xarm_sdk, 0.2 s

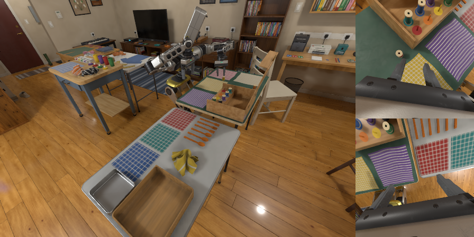R 282 -336 282, 0 0 -100, 5 -100 0, 110. L 359 66 146, 31 -41 -86, -80 -60 0, 46. Base. Camera 899 -1179 728, -52 57 -63, 78 63 -7
right.set_servo_cartesian([282.1, -335.8, 281.9, -179.8, 0.1, 3.2])
right.set_gripper_position(850)
left.set_servo_cartesian([358.6, 66.0, 145.9, -179.9, -30.5, -53.2])
left.set_gripper_position(353)
base.move(0.0, 0.0, 0.0)

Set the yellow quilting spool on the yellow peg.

right.set_servo_cartesian([282.0, -335.7, 282.1, -179.9, 0.1, 3.2])
left.set_servo_cartesian([345.2, 114.1, 136.2, -179.9, -29.9, -55.2])
